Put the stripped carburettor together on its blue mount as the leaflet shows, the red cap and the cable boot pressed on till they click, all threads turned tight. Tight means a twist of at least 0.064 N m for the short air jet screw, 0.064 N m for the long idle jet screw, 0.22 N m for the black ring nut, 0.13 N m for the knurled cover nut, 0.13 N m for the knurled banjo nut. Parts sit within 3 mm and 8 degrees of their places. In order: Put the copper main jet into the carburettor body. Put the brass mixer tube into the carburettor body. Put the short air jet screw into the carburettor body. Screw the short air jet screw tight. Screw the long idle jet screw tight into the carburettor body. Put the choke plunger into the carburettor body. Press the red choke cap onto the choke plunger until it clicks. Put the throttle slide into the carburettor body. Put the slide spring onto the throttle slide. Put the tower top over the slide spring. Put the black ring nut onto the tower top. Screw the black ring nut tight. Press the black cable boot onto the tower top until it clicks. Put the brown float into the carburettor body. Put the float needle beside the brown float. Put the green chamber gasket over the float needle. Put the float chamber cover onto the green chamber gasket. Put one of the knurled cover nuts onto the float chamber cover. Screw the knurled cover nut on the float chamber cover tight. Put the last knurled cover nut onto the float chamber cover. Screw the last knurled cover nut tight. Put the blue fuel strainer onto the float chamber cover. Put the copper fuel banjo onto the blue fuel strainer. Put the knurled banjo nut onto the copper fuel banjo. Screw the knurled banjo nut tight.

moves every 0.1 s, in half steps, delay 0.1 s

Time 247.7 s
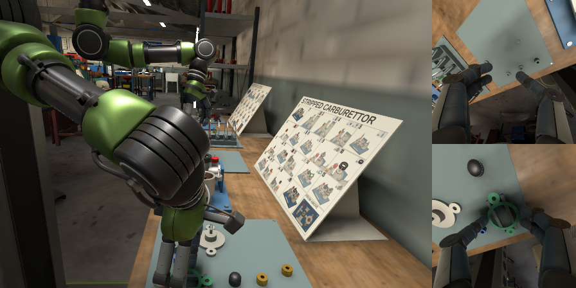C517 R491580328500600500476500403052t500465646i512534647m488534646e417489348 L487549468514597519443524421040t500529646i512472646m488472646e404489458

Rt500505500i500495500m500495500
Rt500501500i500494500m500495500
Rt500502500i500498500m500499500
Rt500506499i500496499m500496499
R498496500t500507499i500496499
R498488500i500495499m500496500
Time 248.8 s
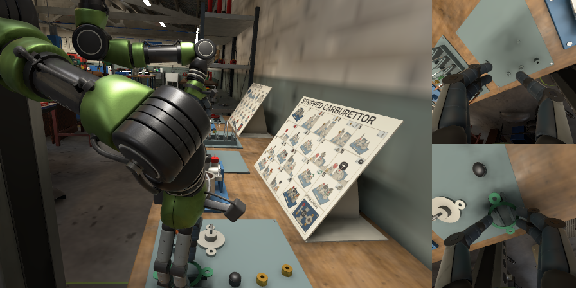C517 R491574328500600500476500403038t500472645i512528646m488528647e415489349 L487549468514597519443524421040t500529646i512472646m488472646e404489458

hold
hold
R501482518
R502466540
R506456578500498502500
R506458608
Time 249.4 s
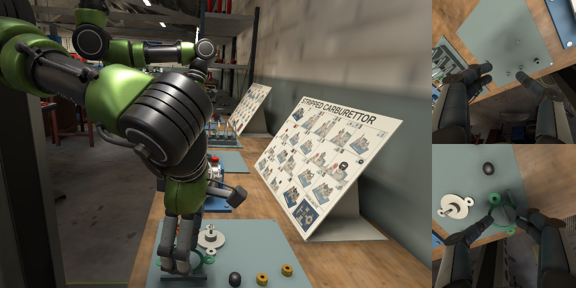C517 R492570334500600500477500403038t500472645i512528646m488528647e412489350 L488549468514597519443524421040t500529646i512472646m488472646e404489458

R509460631
R509462641500500502500
R511460645
R511462645502500502500
R511462643
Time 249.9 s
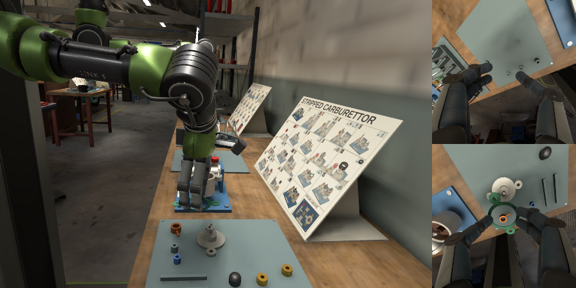C517 R494561366498600498477498403038t500472645i512528646m488528647e406489349 L487549468514597519443524421040t500529646i512472646m488472646e405489458

R511464639
R507470627502498502500
R506480608
R504496576
R502508544
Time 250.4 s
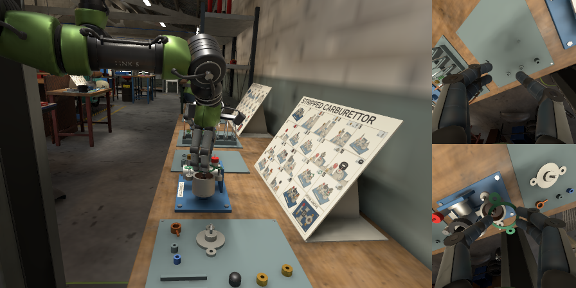C517 R496555392496600498478497402038t500472645i512528646m488528647e413489348 L488549468514597519443524421040t500529646i512472646m488472646e404489458

R499510518
hold
hold
hold
R500502500
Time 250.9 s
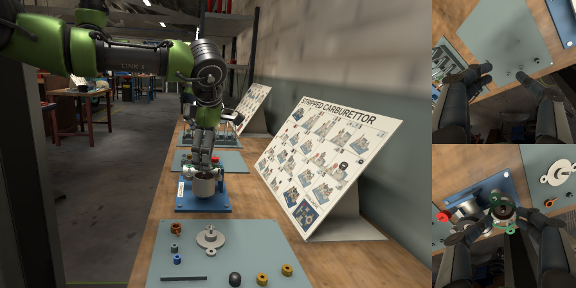C517 R496557395496600499478498402038t500472645i512528646m488528647e414489348 L487549468514597519443524421040t500529646i512472646m488472646e404489458

R500504500
R500508500
R498510498
R498512498
R498512500
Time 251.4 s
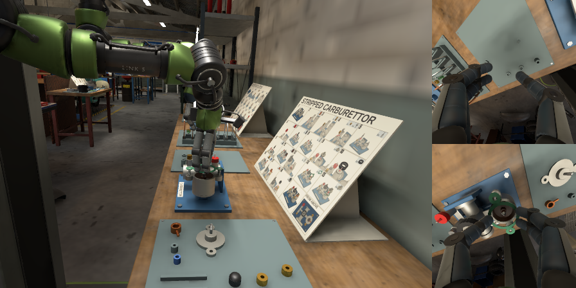C517 R496559395496600499478498402038t500472645i512528646m488528647e414489348 L487549468514597519443524421040t500529646i512472646m488472646e404489458

R498510500
R498510500t500504499
Rt500502500i500498500m500498500
Rt500499500i500501500m500501500
Rt500496500i500503500m500503500
